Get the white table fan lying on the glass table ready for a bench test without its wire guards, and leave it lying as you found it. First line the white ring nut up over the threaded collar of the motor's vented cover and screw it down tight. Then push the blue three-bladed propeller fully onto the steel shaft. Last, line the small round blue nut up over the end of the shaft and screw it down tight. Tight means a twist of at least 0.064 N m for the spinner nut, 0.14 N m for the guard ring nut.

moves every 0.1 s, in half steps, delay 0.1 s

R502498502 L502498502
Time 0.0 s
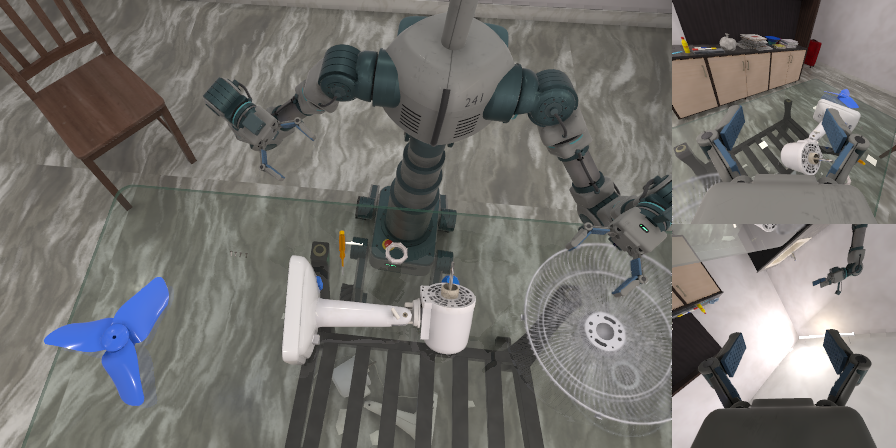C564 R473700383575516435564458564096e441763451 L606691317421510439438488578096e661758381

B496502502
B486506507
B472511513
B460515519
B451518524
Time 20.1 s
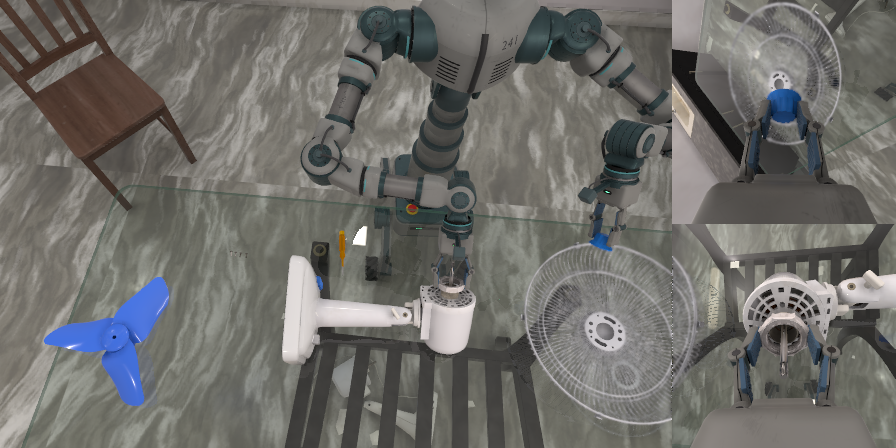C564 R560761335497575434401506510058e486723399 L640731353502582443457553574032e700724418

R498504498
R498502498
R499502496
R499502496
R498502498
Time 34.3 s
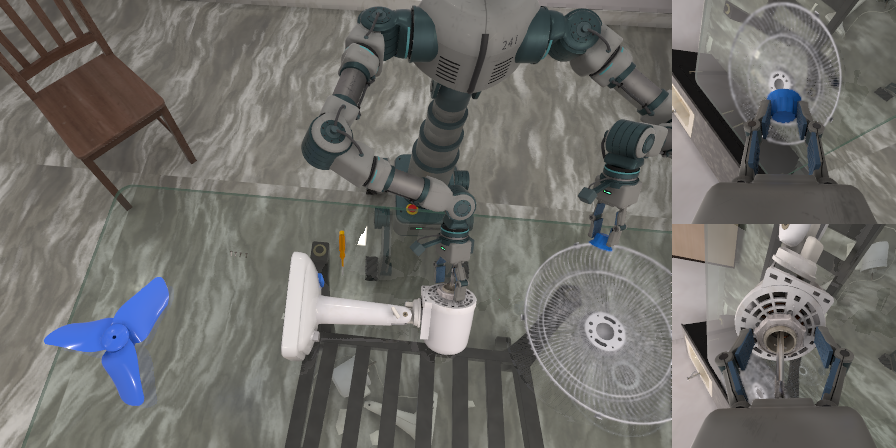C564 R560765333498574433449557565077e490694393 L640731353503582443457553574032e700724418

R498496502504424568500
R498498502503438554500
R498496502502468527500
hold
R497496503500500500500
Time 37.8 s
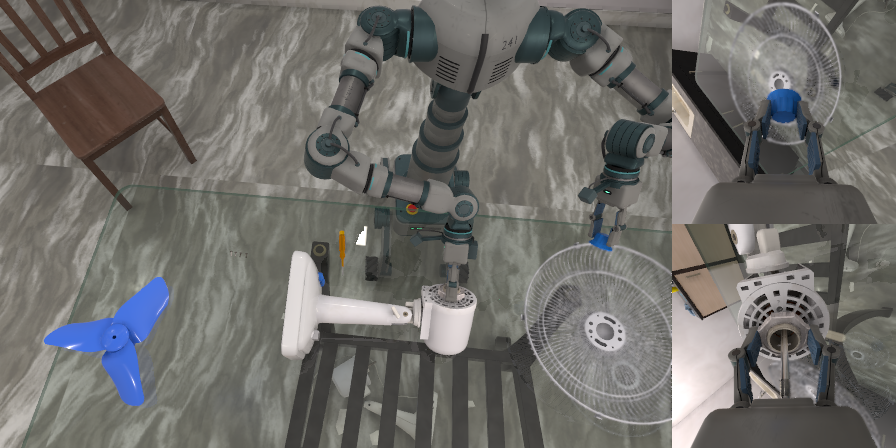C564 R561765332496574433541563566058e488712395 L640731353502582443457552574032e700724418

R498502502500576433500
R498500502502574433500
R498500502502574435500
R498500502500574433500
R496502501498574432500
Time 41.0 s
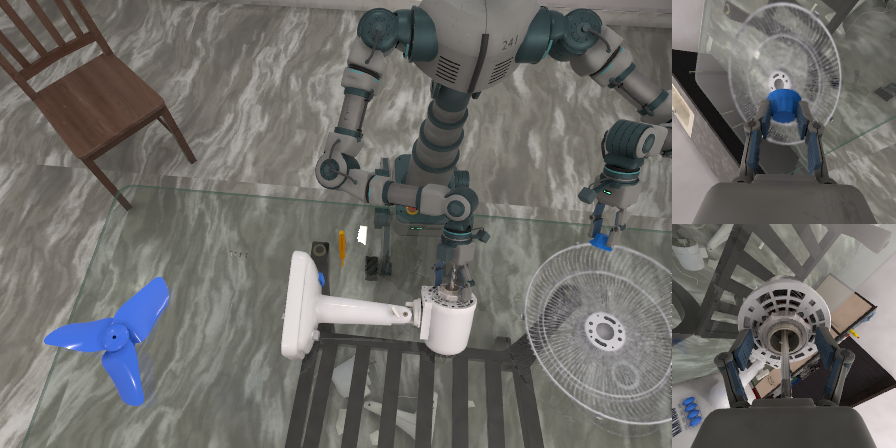C564 R561766332496574433558447438078e494745406 L640731353502582443457553574032e700724417

R498482518501444551500e469430471
R495474523503430562500
R498470528505426564500
R498464530504426566500
R497462534504426566500
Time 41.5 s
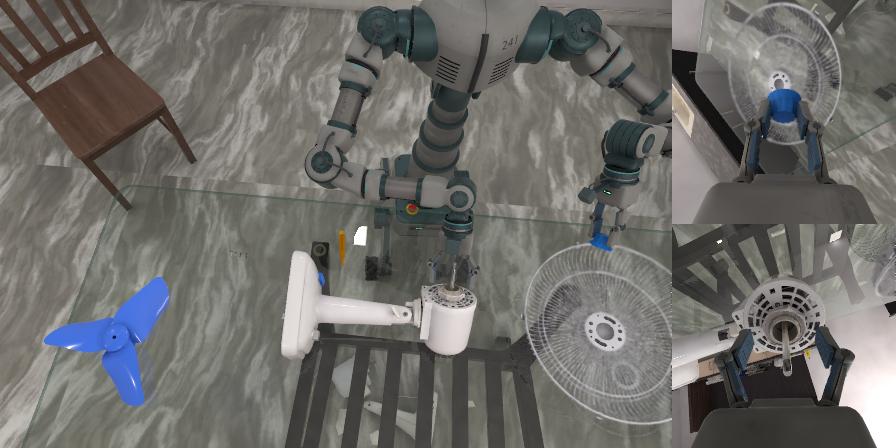C564 R561760337497574433598489484078e487727400 L640731353502582443457553574032e700724418

R498462536505426564500
R499462535505428564500
R499462535505428564500
R499464533505428564500
R498466530505428564500e500428492
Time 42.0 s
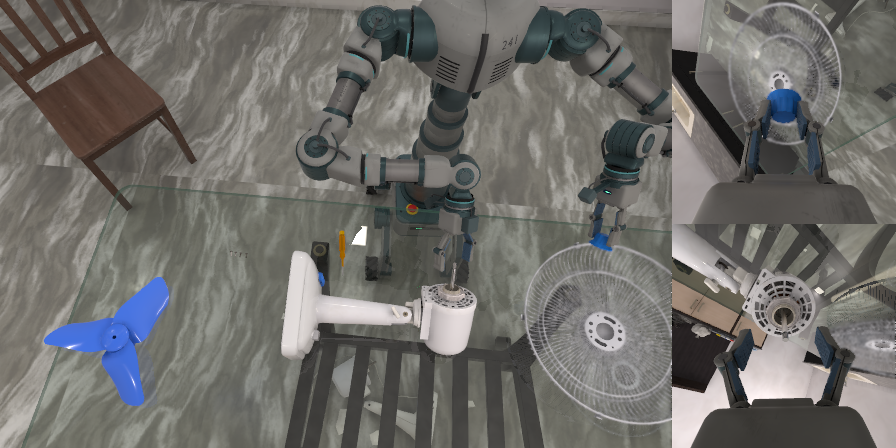C564 R561751345497575433579542544078e484713397 L640731353502582443457553574032e700724418

R498470526505428564500
R498476520505428564500
R499482516505430560500
R498490510504454540500
R499496504501484515500
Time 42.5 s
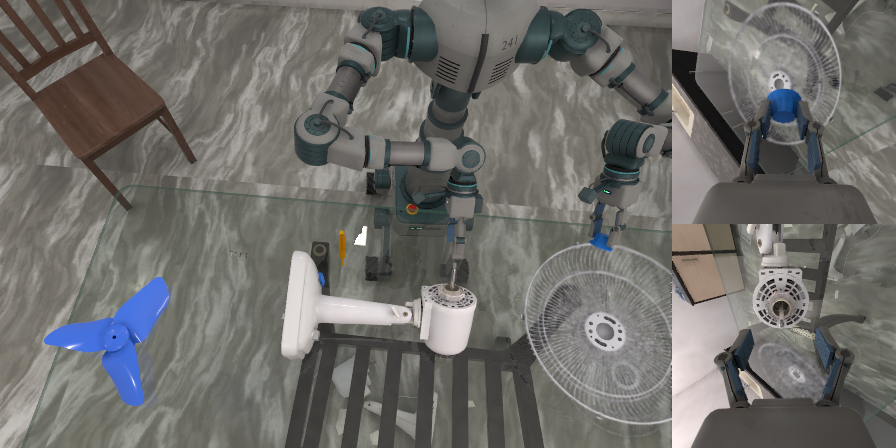C564 R561744352496576435493565576078e484694396 L640731353502582443457553574032e700724418

hold
hold
hold
R497496503
hold
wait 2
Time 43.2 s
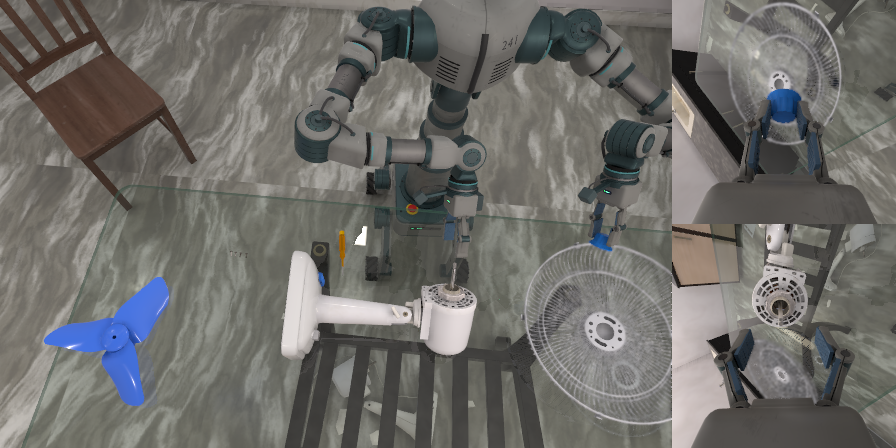C564 R561744352496576435490565576078e484694396 L640731353502582443457553574032e700724418

R498476502
R498456502
R500450502
R500458502
R498474502
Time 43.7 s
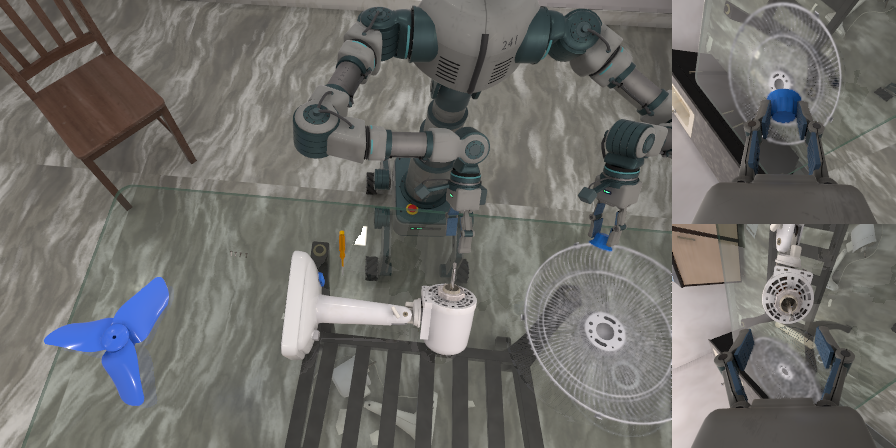C564 R561736352496576435490565576078e484690396 L640731353502582443457553574032e700724418

R498488502
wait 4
R497498503
hold
hold
R498498502
hold
hold
B500498501
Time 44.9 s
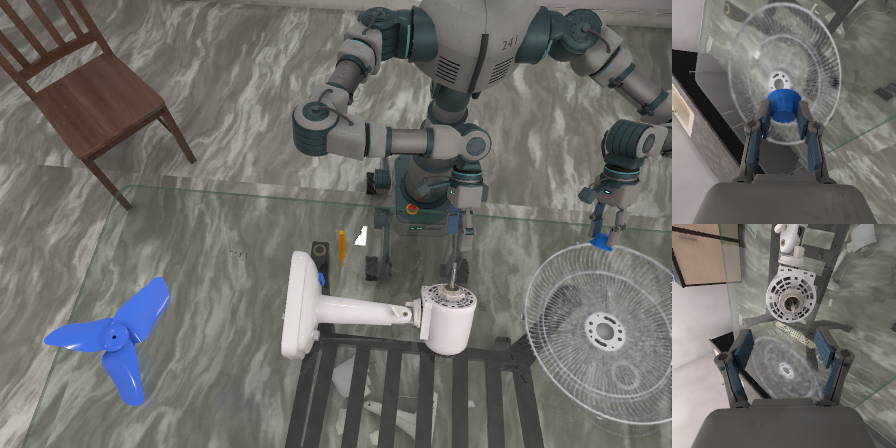C564 R561734352496576435490565576078e484688397 L640731353502582443457552574032e700724418

B498493503
B497486507
B495477511
B494469515
B492463518
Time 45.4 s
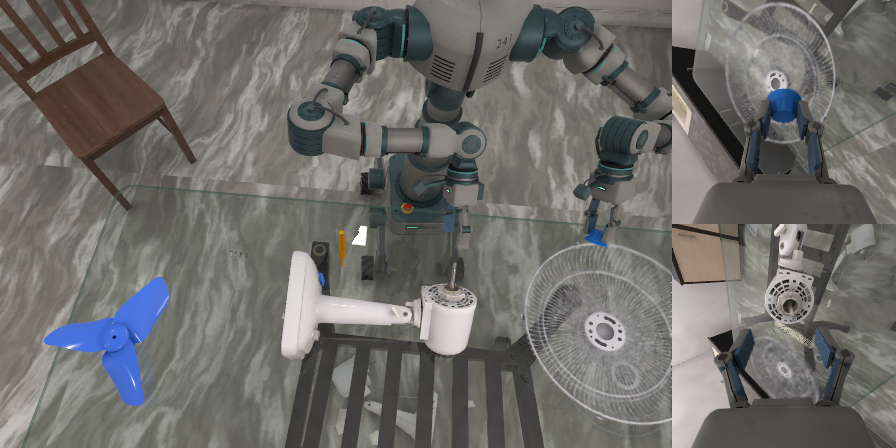C564 R557734353498576435487565575078e476689396 L636732357504582443455552572032e692724423

B491457521
B490451524
B489445527
B488442528
B488438530
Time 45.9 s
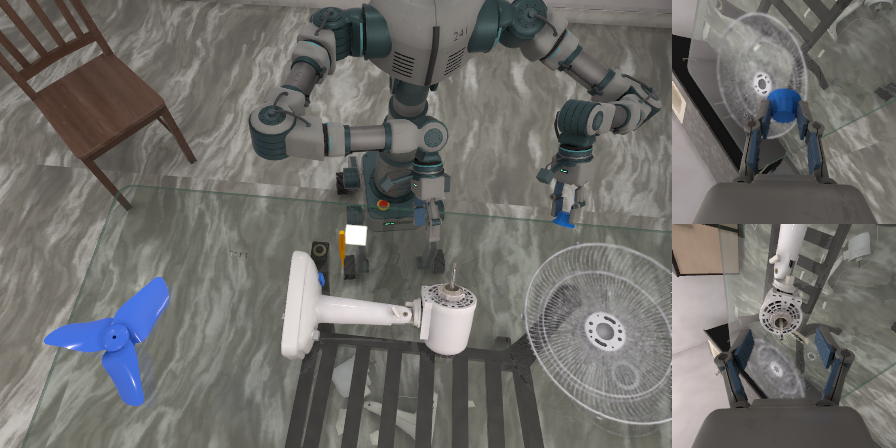C564 R542734358504576435481565574078e461689394 L620731368509582444449553568032e675724436

B488435532
B487432533
B486432534
B487431534
B487431533
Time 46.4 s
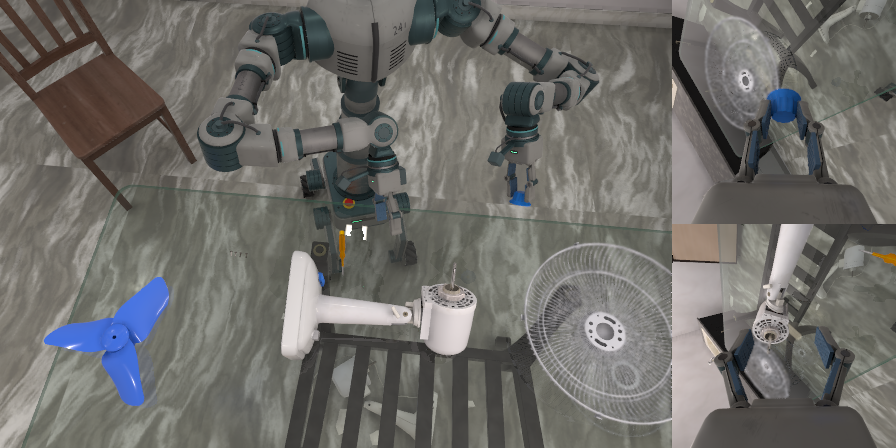C564 R519734362513576436471565570079e432689386 L595731383517582445440553560032e636724460

B487433532
B487436531
B488439530
B489443529
B490448526
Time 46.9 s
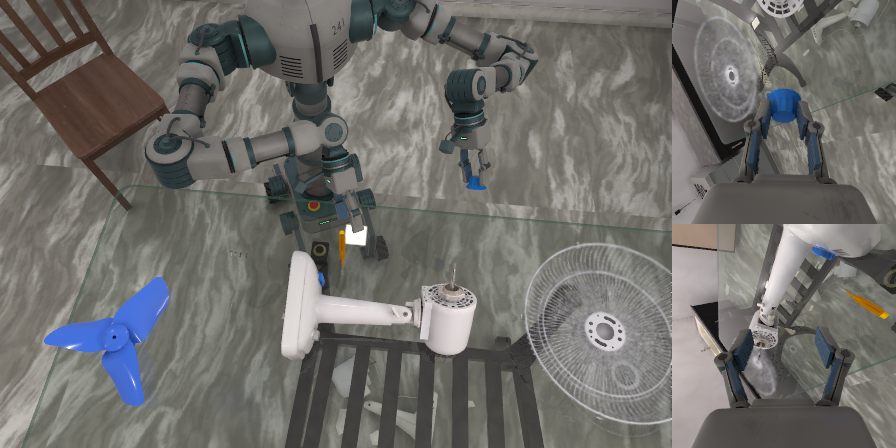C564 R500734363520576438464565567078e414688378 L573731392523582447434553554032e610724473

B490453523
B491458520
B493465517
B494472513
B496480510
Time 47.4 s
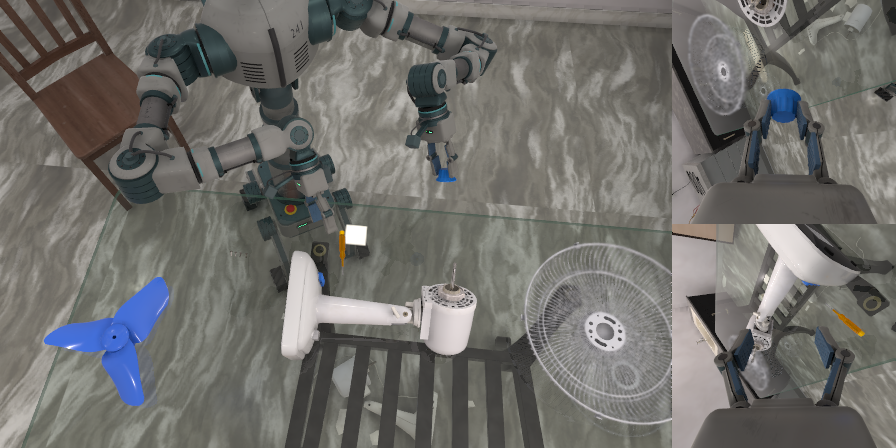C564 R485734362525576440458565564078e397688370 L555731397527582450430553548032e583724482

B497488506
hold
hold
hold
hold
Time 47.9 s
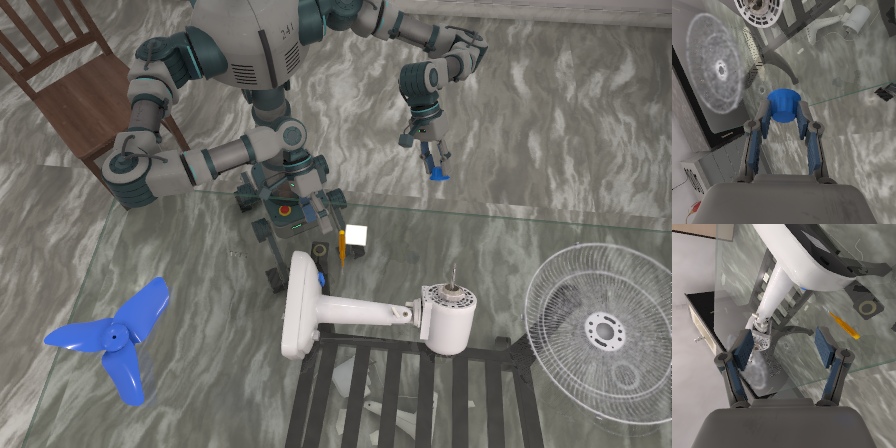C564 R484734362525576440457565563078e396688369 L554731398527582450429553547032e580724483

hold
hold
hold
hold
hold
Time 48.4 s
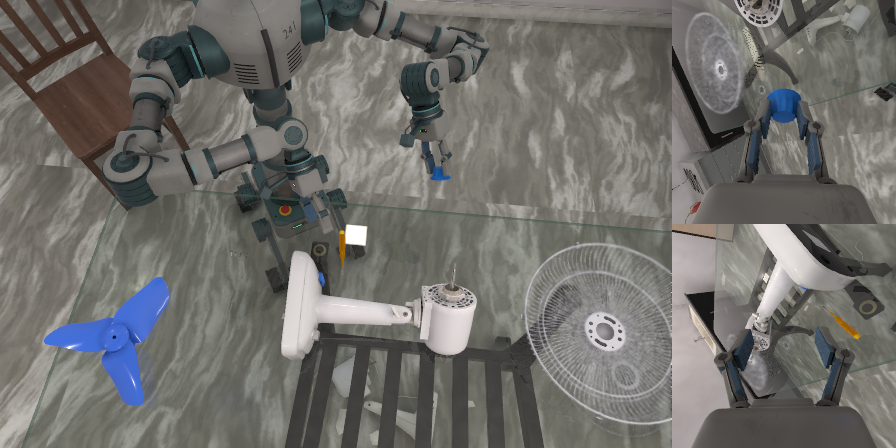C564 R484734362525576440457565563078e395688369 L554731398527582450429553547032e580724483

hold
R475498493504500501500
R450498483506502501500
R428500474510504502500
R411500469512504503500
R403500467514504503500
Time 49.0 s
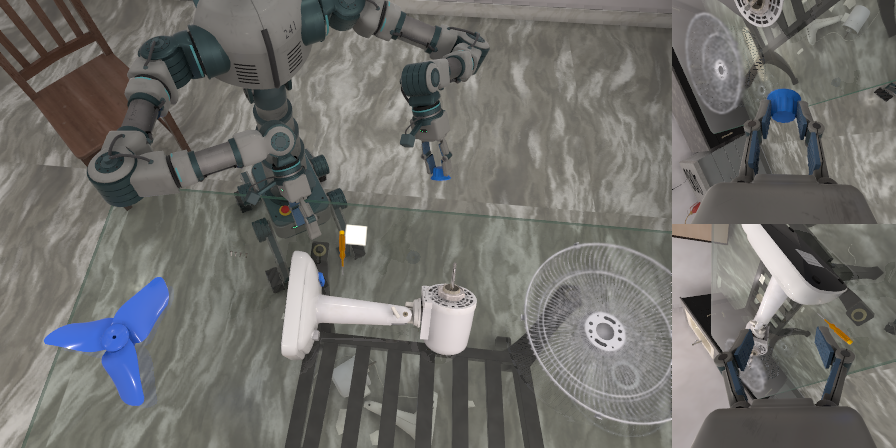C564 R475734359523579443458561567078e385689369 L554731398527582450429552547032e580724483

R403502467515504505500
R403506465513504505500
R403506465513504505500e416506529
R405508465513504505500e423506533
R403510465513506505500e429510534
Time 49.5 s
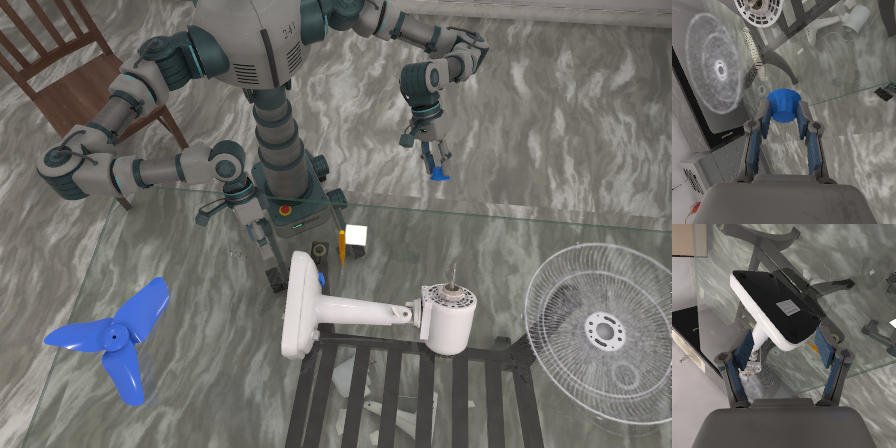C564 R448736349519586453458550575078e358692376 L554731398527582450429552547032e580724483

R405514465513506505500e435512535
R405514465513504505500e441510536
R403516465513504505500e447508536
R405518465513504505500
R407516466513504505500
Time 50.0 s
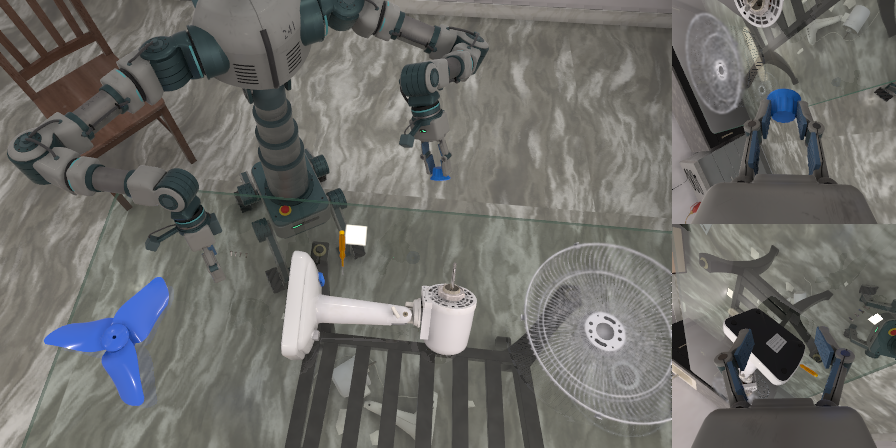C564 R422741339513592464459538583078e339694387 L554731398527582450429553547032e580724483

R405518465513506505500
R405520465513506505500
R409520468513504505500
R409520468511504504500
R407522466511504504500
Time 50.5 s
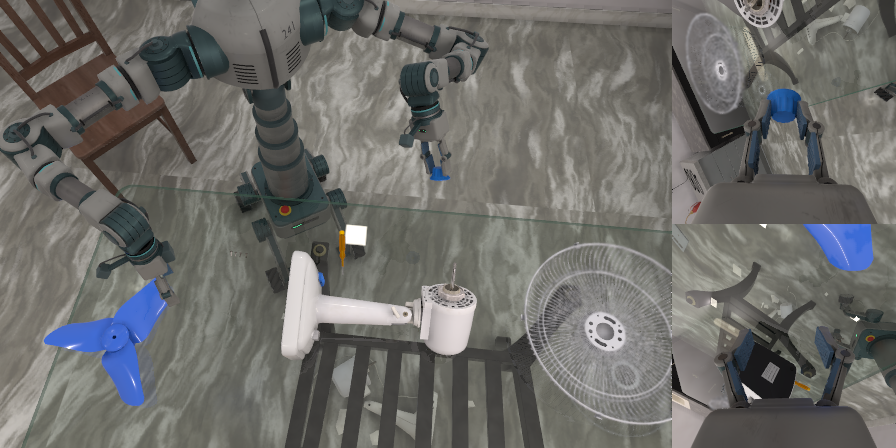C564 R396747329508597477461525589079e330697395 L554731398527582450429553547032e580724483

R409526466513504505500
R409528466513504505500
R409530468511504506500
R409530468511506506500e511500488
R411530467511506506500
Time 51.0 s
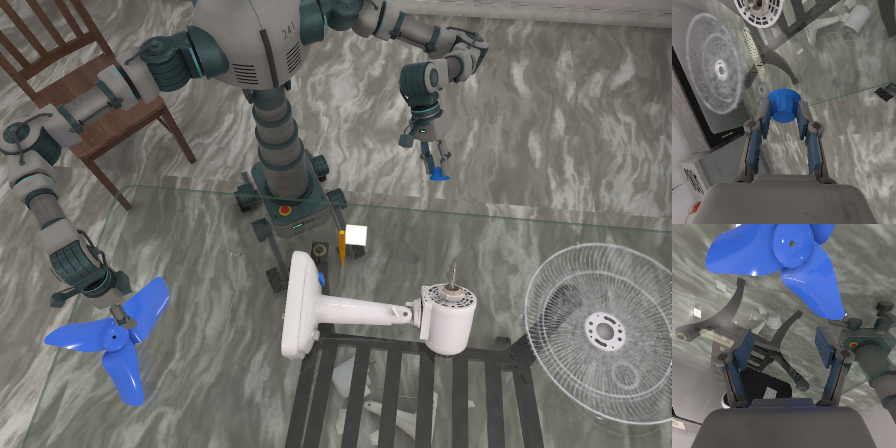C564 R370755320505599489464512592078e329699396 L554731397527582450429553547032e580724483

R415530467511504504500
R426538472509502504500
R441540479507502506500
R468540489
R492538498
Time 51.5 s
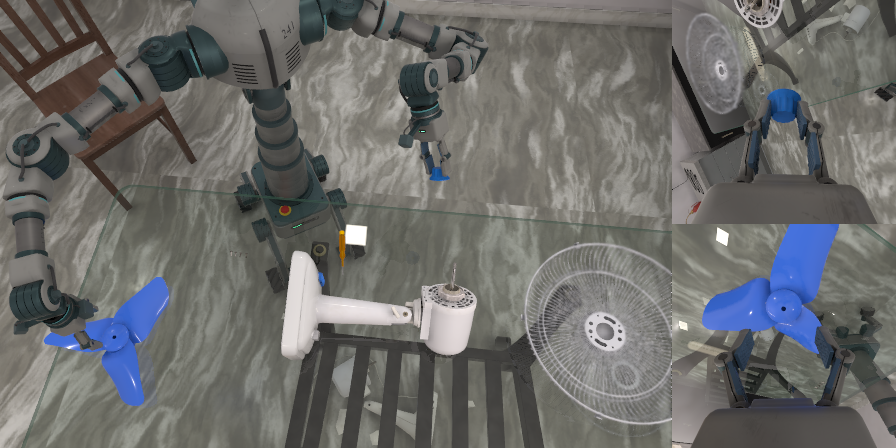C564 R348766311501600500467500594078e335701391 L554731397528582450429553547032e580724483

R502522502
R503504503
hold
hold
hold
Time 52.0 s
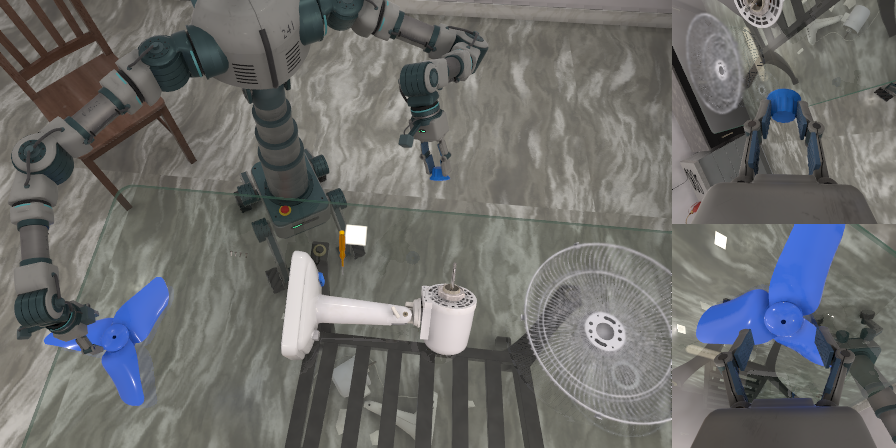C564 R346772311500600500467500594079e336703390 L554731398527582450429553547032e580724483

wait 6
R503494503
hold
hold
hold
R502514502
R500534502
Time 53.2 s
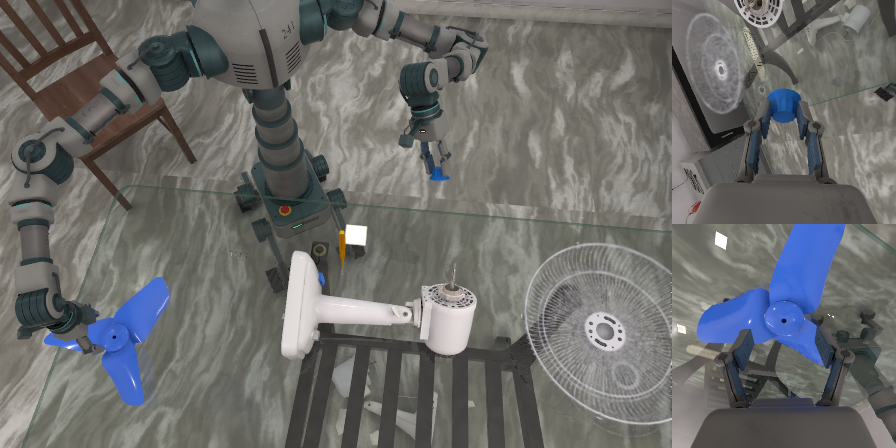C564 R347772311500600500467500594078e336704389 L554731398527582450429553547032e580724483

R498542502
R498538502500502500500
R500530502
R502522502
R502518502
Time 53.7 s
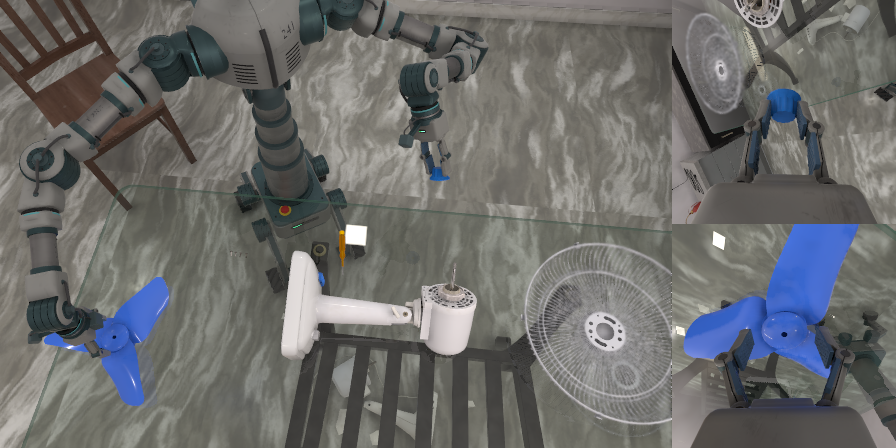C564 R346783310500600501468500595079e339708388 L554731397527582450429553547032e580724483

R501518504
R499518504
R500516502
R502508502
hold
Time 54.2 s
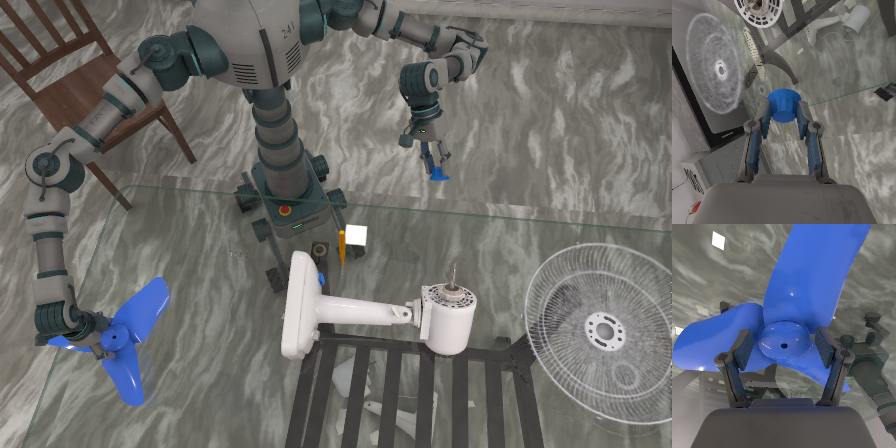C564 R346789310500600500468500595079e340710387 L554731398527582450429553547032e580724483

hold
R501494504500500500460
R502496502500500500460
R502496502500500500460
hold
hold
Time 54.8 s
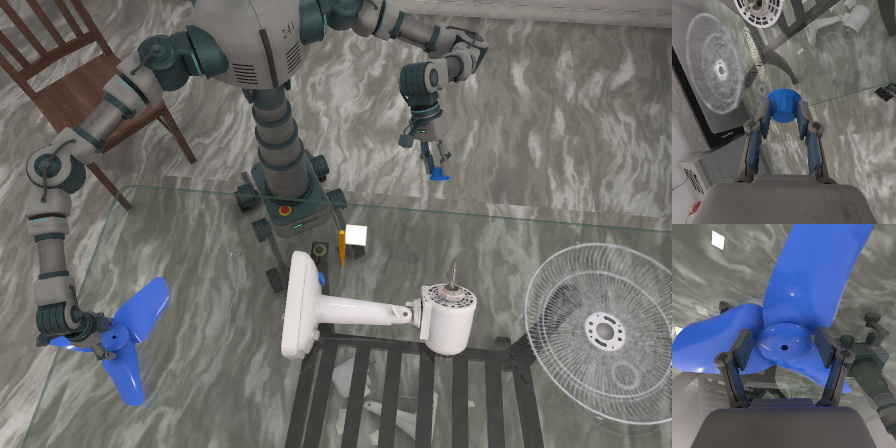C564 R346789310500600500468500595078e340710387 L554731397528582450429553547032e580724483

hold
hold
R502496502498500500460
R502496502498500500490
R502496502500500500490
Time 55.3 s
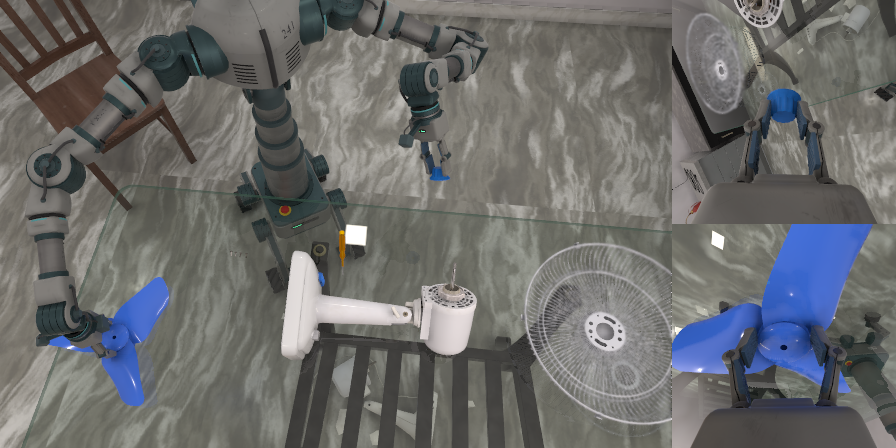C564 R346789310500600500468500595068e340710387 L554731398527582450429553547032e580724483

R502496502500500500490
hold
hold
hold
R502474502
R501448504
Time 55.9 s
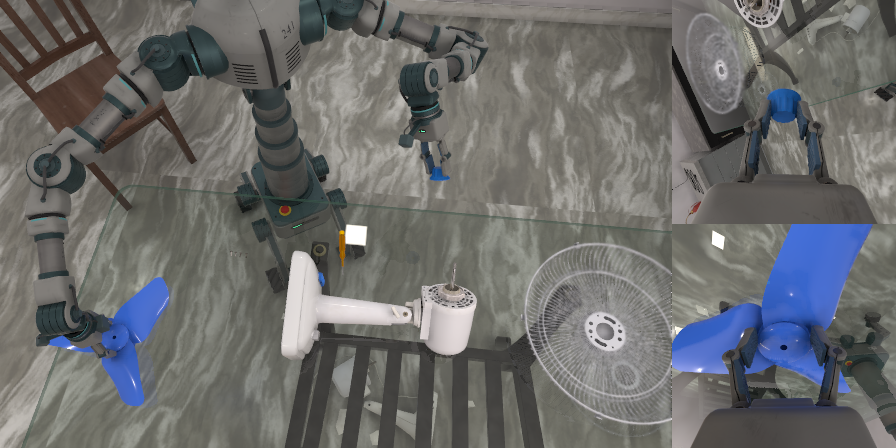C564 R346789310500600500468500595068e340710387 L554731398527582450429553547032e580724483

R498430508
R496422511498500502500e481470510
R491424523491502504500e463466529
R481430539484506507500
R471436557476510509500
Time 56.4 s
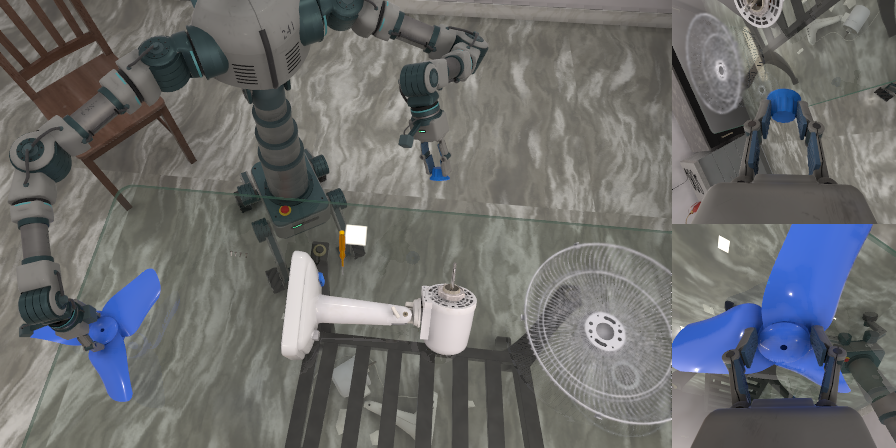C564 R345772312498600497468503595068e332702393 L554731397527582450429553547032e580724483

R465438570469514512500
R462438574468514514500
R462440574468514514500
R462442572470512514500
R465446568473512513500
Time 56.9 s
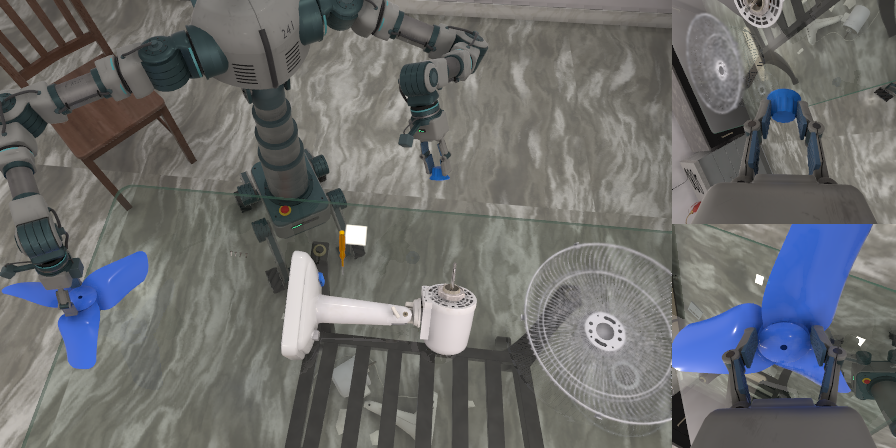C564 R334755332483593467478529593068e311700427 L554731398528582450429553547032e580724483

R472454553478510510500e478508573
R480468537484508507500
R490482520491504504500
hold
R500496502
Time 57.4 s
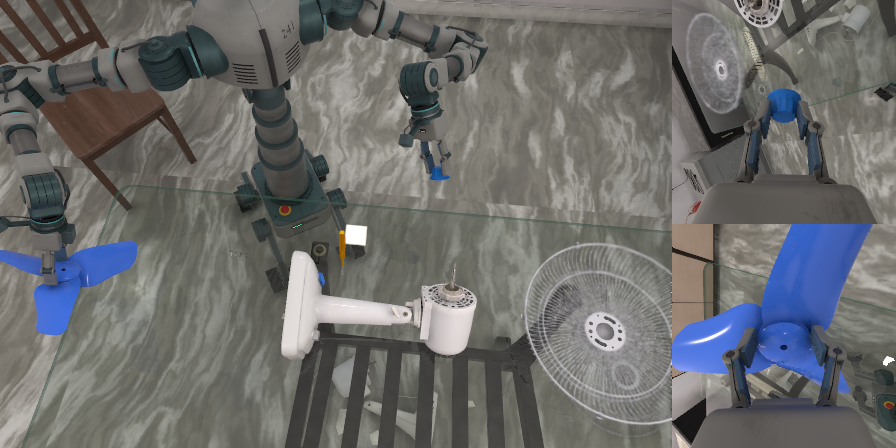C564 R329746342474585454482542589068e308701440 L554731398527582450429553547032e580724483

hold
hold
hold
B500501499
B502506497
B504514493
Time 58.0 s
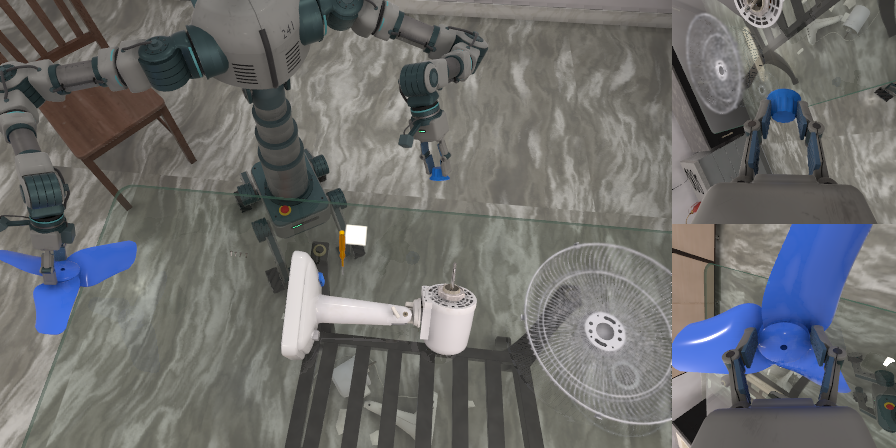C564 R328747342474585454482542589068e308701440 L553731397527582450429553547032e580724483

B505523489
B507530485
B509537482
B510543479
B511548476
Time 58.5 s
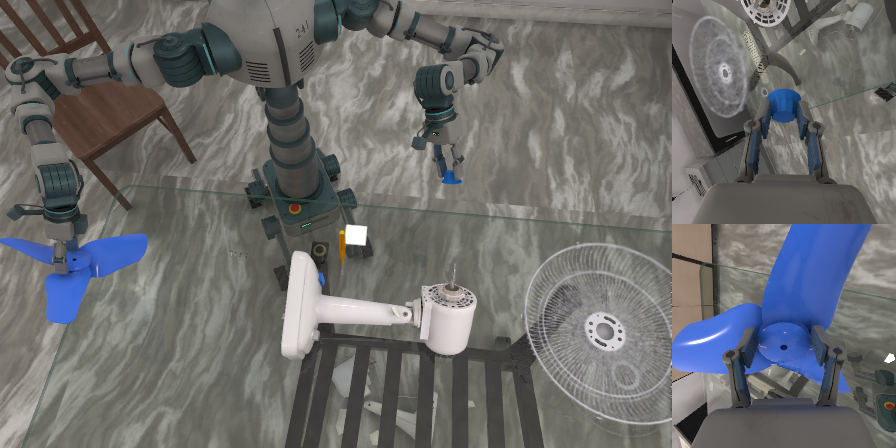C564 R335747350472585455486542589068e320701448 L562731394525582449432553551032e594724480

B513553473
B515557471
B516562469
B517564467
B517566466
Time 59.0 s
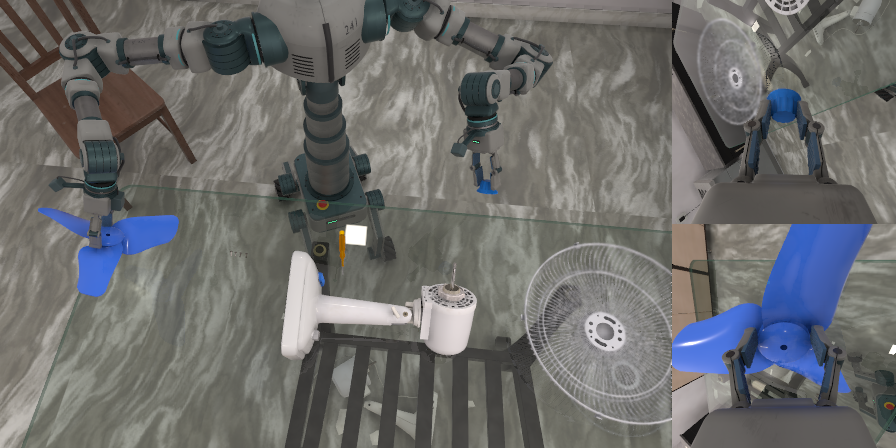C564 R355747368467585459497542591068e354701470 L586731386519582446438553558032e630724465

B517568466
B518569466
B518568466
B517566466
B516563468
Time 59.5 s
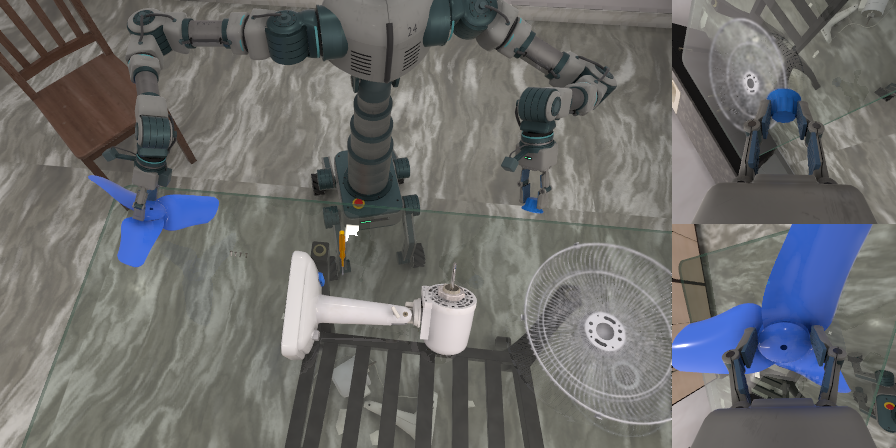C564 R379746386461585464508542590068e391701486 L611731373511582444446552566032e663724445

B516561469
B514557471
B513553473
B512549476
B511542479
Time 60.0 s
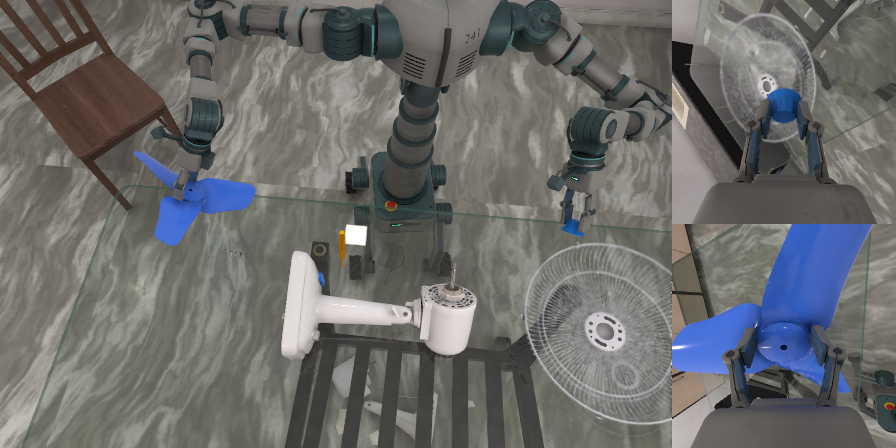C564 R399746397458585468518542589068e418701495 L628731360506582443453552571032e685724428

B509536482
B507529485
B505522489
B503514493
B501507496
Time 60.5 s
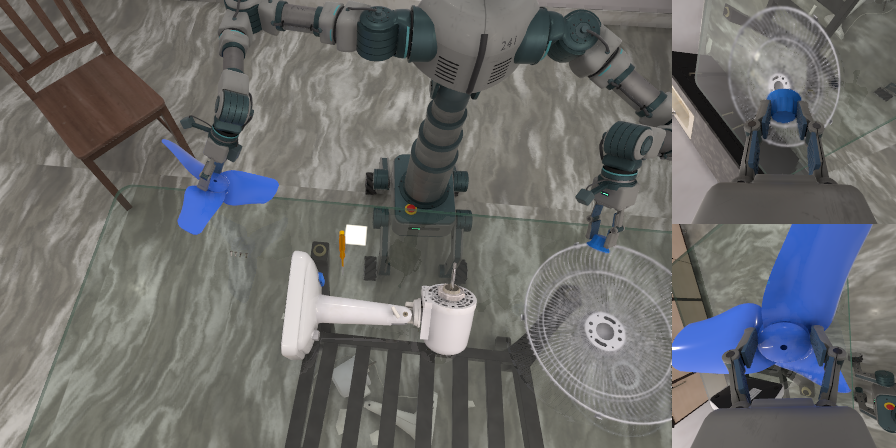C564 R413746403456585471523543587068e437701500 L639732351502582443458552574032e699724415

hold
hold
hold
hold
hold
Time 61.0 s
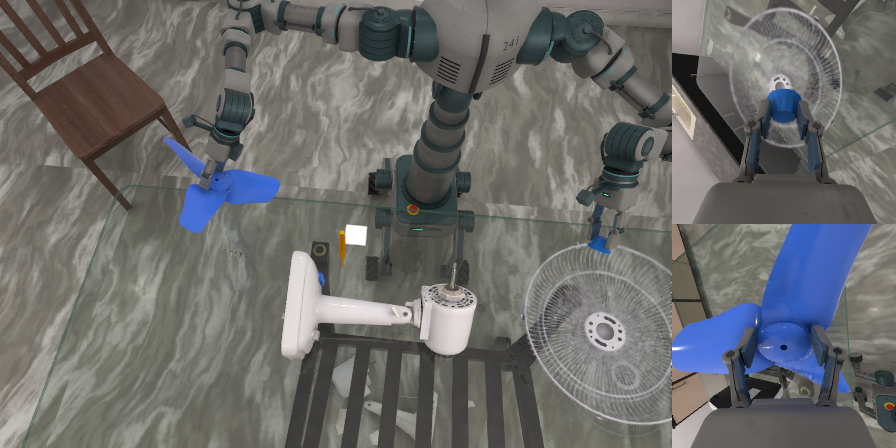C564 R413747404456585471524542587068e439701500 L638731351502582443459553574032e701724415

hold
R518476510498494500500
R535454518496488501500
R550436523496484501500
R563426522496480501500
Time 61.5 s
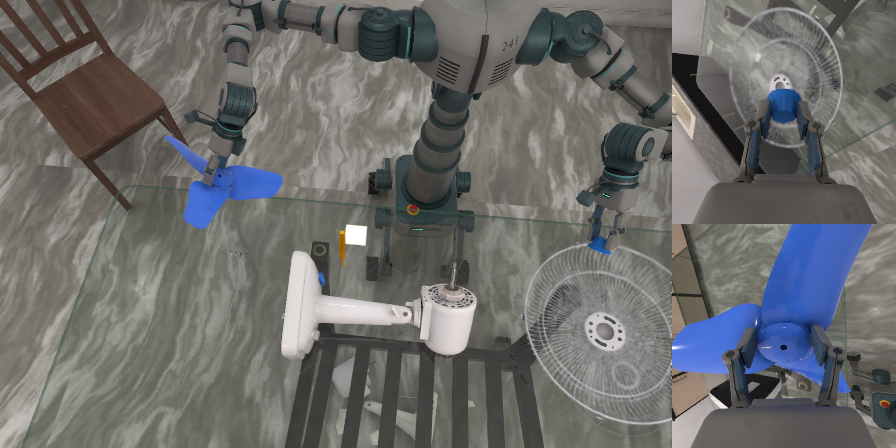C564 R416742406457584468520544588068e440701503 L639731351502582443459553574032e701724415

R575428502494478501500e503508507
R584436479494478501500e490508478
R585452455496482499500
R583466438496484499500
R582476432496484499500
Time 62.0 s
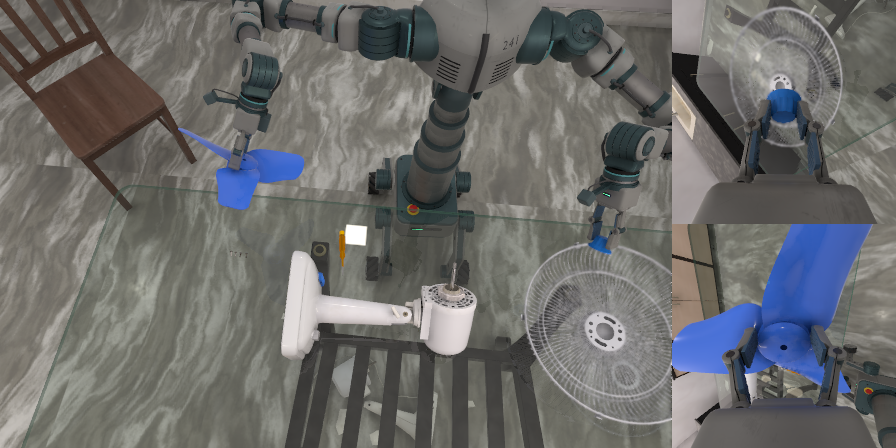C564 R439725401464582456502548587068e438701498 L639731351502582443459553574032e701724415

R582480432496486499500
R585482436496488501500
R592484442496488501500
R596486451496488499500
R599486458496488499500
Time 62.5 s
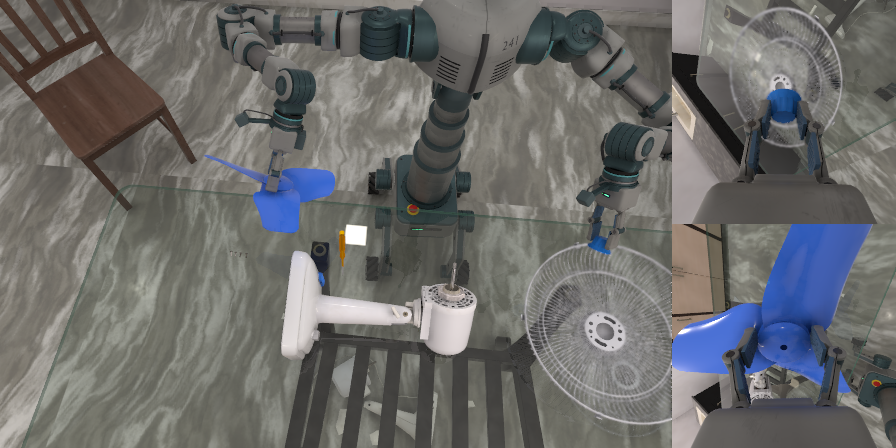C564 R462721383470581449492551586068e435697472 L639731351502582443459553574032e701724415

R602490463498490502500
R603492467498490502500
R604492473496490499500e525482403 Le498502498
R607492478496490499500e531478404
R609492480498490500500
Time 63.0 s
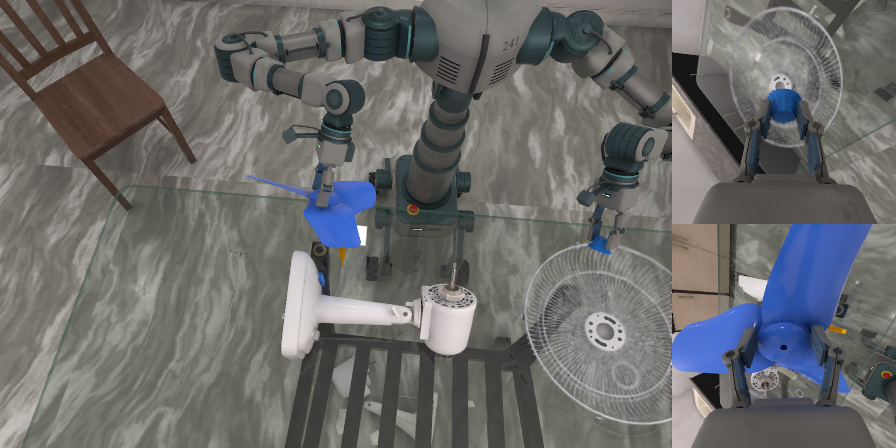C564 R487720373474579445485553583068e439694450 L639731351502582443459553574032e701724415

R606494482498490500500
R606496482498492500500
R608498482496490499500
R606502482496490499500
R606504484496488499500
